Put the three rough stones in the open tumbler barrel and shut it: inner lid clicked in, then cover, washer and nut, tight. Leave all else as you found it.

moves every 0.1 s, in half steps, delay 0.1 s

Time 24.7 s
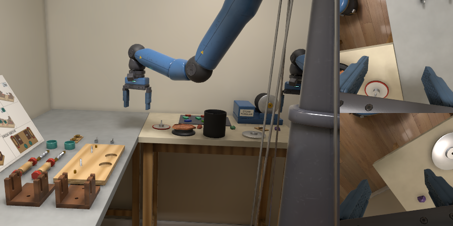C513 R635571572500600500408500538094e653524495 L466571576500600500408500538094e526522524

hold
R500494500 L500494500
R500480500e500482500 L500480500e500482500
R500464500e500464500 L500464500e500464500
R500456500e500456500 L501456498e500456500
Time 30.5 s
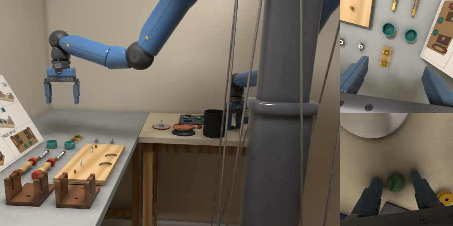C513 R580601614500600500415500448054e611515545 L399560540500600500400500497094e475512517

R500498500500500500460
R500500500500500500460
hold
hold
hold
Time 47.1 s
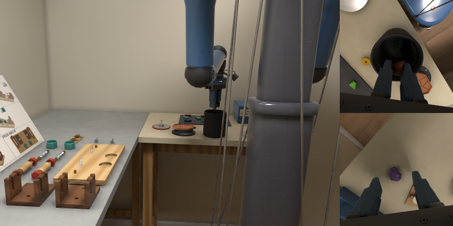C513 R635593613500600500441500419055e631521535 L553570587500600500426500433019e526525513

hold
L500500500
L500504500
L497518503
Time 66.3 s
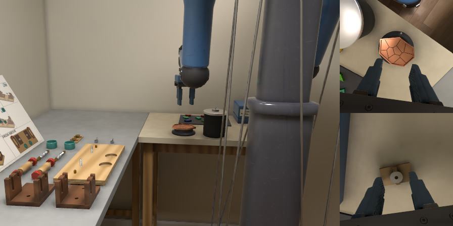C513 R616595616500600500542500409045e626520538 L519568590500600500406500467048e521526512

R500516500
hold
R500502500
R501500498500500500460
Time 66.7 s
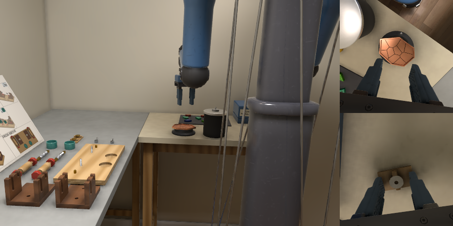C513 R616599616500600500542500409045e625520539 L519568590500600500406500467048e521526512

R501500498500500500460
R500500500500500500460
hold
R500500500500500500460
hold
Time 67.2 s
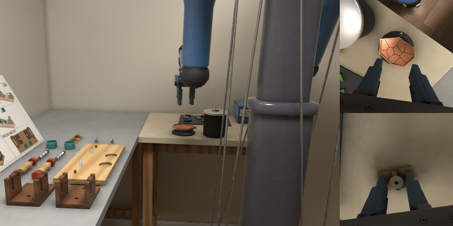C513 R616599616500600500542500409026e625520539 L519568590500600500406500467048e521526512

hold
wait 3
R492476494
R477454488
R452446479
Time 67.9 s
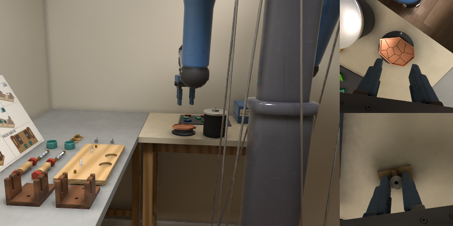C513 R615597615500600500542500409023e625520538 L519568590500600500406500467048e521526512

R431446467
R420448462
R417452461
R417454461
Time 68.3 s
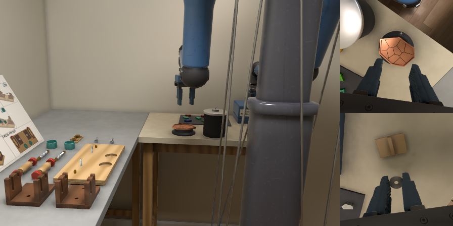C513 R602585609500600501542500409023e622522532 L519568590500600500406500467048e521526512

R417454461
R417454461
R417454461
R415458460
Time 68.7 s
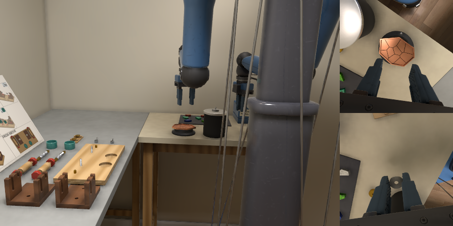C513 R583575600500600500542500409023e618522529 L519568590500600500406500467048e521526512

R412466461
R412478461
R415488460
R433494468
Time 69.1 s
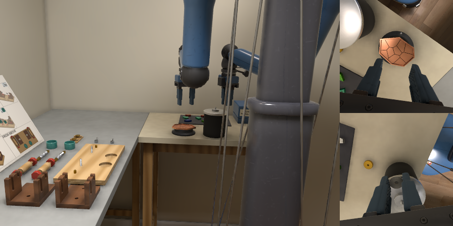C513 R564567592500600500542500409023e612521529 L519568590500600500406500467048e521526512

R454496480
R478500490
hold
hold
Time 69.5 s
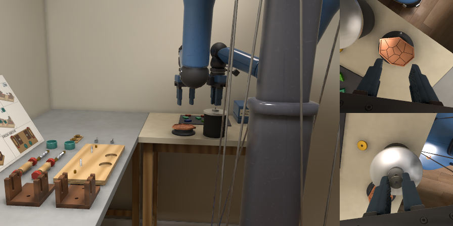C513 R553567586500600500542500409023e607520529 L519568590500600500406500467048e521526512

hold
hold
R501510498
R501520498
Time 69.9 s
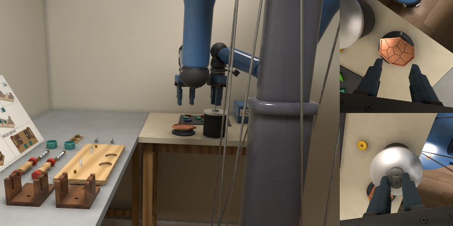C513 R553567587500600500542500409023e607520529 L519568590500600500406500467048e521526512

R500522500
R500518500
hold
R500502500
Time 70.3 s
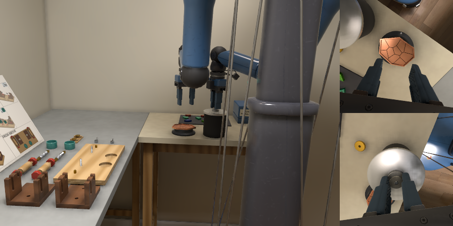C513 R553571586500600500542500409023e608520529 L519568590500600500406500467048e521526512

hold
hold
R500500500500500500511
hold
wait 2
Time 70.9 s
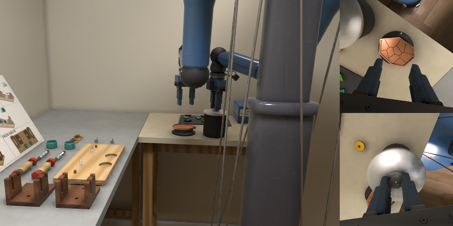C513 R553571586500600500542500409024e608520529 L519568590500600500406500467048e521526512

hold
hold
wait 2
R507480499500508500500
R519462497500518500500 L504498502
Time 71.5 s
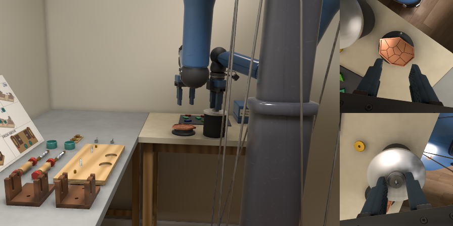C513 R553571586500600500541500409034e608520529 L519568590500600500406500467048e521526512

R539466496500526500500 L521498512
R562478495500532500500 L543500526
R572490495500536500500 L564508537
R575500494500538500500 L578518546
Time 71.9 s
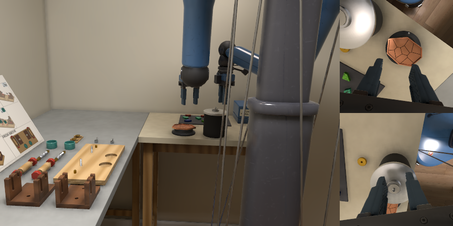C513 R563564585500600500520500402034e612522526 L526568594500600500406500467048e522525515

R575506494500538500500 L579532548
R573508493500536500500 L574544546
R571508492499536497500 L567554541
R571508492499536497500 L563562537
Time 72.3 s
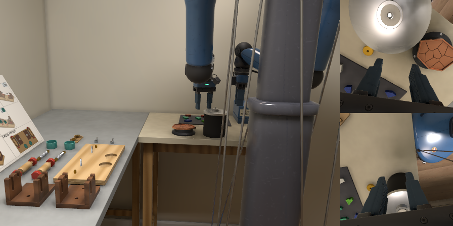C513 R580566584499600500491500400034e621525519 L543577604500600500406500467048e526523525

R571510492500536500500 L557568534
R569510493500534500500 L550568531
R556506497501528498500 L538554523
R538504497501518498500 L526536516
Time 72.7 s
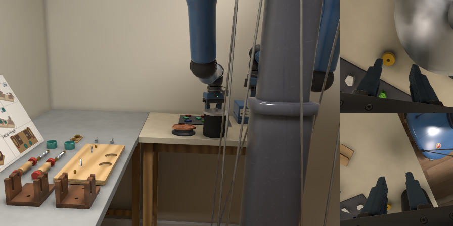C513 R595568582500600500465500406034e627526512 L555591611500600499406500467048e531520535

R519502497500510500500 L512518508
hold
hold
hold
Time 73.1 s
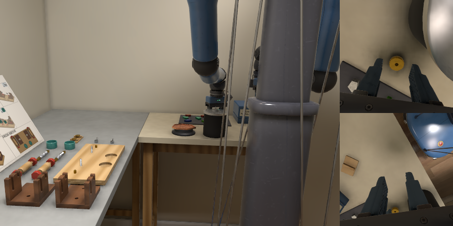C513 R599568582500600500459500409034e628526509 L558595613500600500406500467048e533518539

L500516500
L500530500
L500528500
L500520500
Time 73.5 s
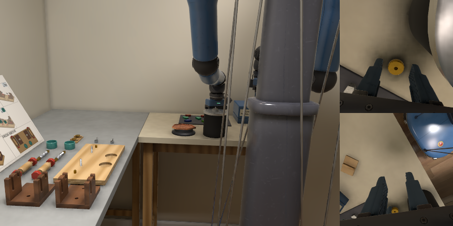C513 R599568582500600500459500409034e628526509 L557599613500600500406500467048e534517540

L500510500
hold
hold
L501500498499500502460
L501500498499500502460
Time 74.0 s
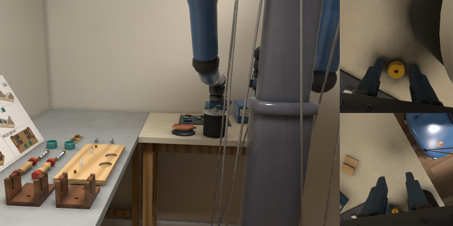C513 R599568582500600500459500409034e628526509 L557601613500600500406500467048e534517541

L500500500500500500460
hold
L498500499500500500461
hold
